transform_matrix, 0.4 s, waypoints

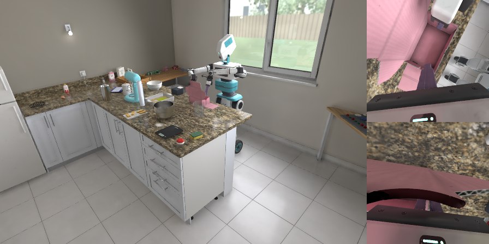R 527 -119 38, 1 -5 -100, 1 -100 5, 10. L 497 69 120, 10 -21 -97, -82 -57 4, 0. Base. Camera 2257 1718 975, -58 -68 -45, -75 66 -5
right matrix: 1.000 0.009 0.007 0.527 0.009 -0.999 -0.052 -0.119 0.007 0.052 -0.999 0.038; gripper: 0.010
left matrix: 0.561 -0.821 0.104 0.497 -0.794 -0.570 -0.212 0.069 0.233 0.036 -0.972 0.120; gripper: 0.000
base: 0.000 0.000 0.000

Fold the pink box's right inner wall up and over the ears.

right matrix: 1.000 0.009 0.007 0.527 0.009 -0.998 -0.069 -0.119 0.006 0.069 -0.998 0.036; gripper: 0.008
left matrix: 0.921 -0.329 0.208 0.492 -0.209 -0.868 -0.451 0.046 0.329 0.372 -0.868 0.127
